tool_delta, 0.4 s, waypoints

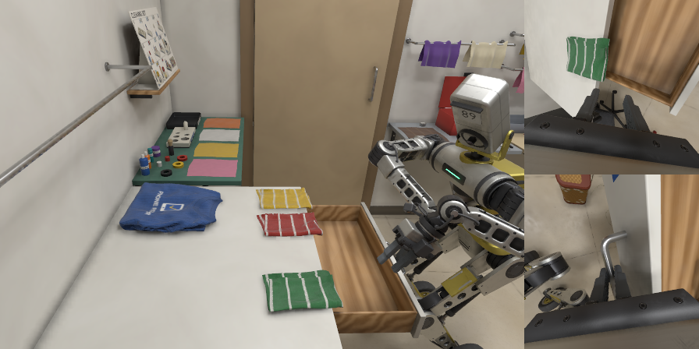R 494 823 887, -36 93 -1, -93 -36 -3, 12. L 348 623 667, -57 82 -2, 82 57 2, 43. Base. Camera 1526, 1 48 88, 100 -2 0

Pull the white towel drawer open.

R500488497502500500489 L500500500 B501500500
